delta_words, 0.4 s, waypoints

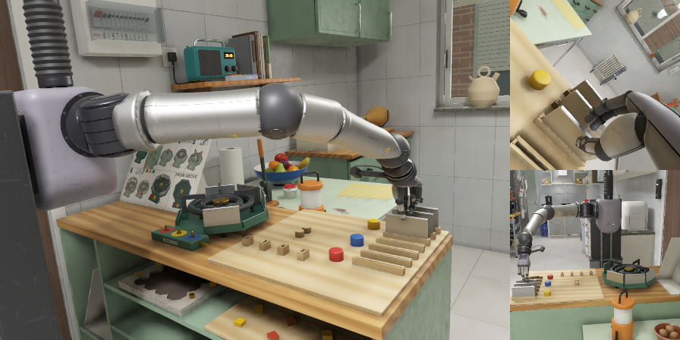R 330 308 877, 6 100 7, 64 -9 76, 17, tips 13 24 104, 20 54 105, 5 54 106, -8 33 56. Base. Camera 390, -2 20 98, 100 8 0

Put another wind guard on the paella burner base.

R down 11 tipaway 0 close 1t500500500i500500500m500500500r500500500 B500500500
